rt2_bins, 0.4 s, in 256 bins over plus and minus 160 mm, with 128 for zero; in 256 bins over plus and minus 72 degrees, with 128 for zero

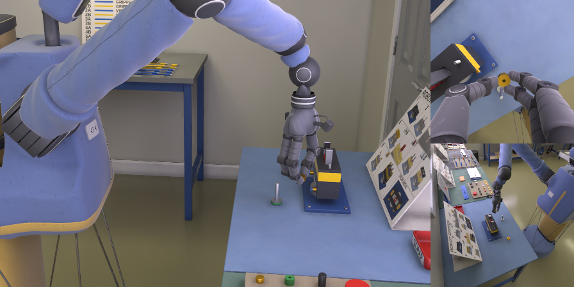R 706 -143 111, 1 -2 -100, -69 -72 1, 14, tips 0 -19 175, 15 21 178, -15 14 176. Base. Camera 500 -1492 680, -1 94 -34, 100 1 1

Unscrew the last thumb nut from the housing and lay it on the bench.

0 106 120 84 127 127 128 255 128 128 128 128 127 127 128 128 128 128 128 128
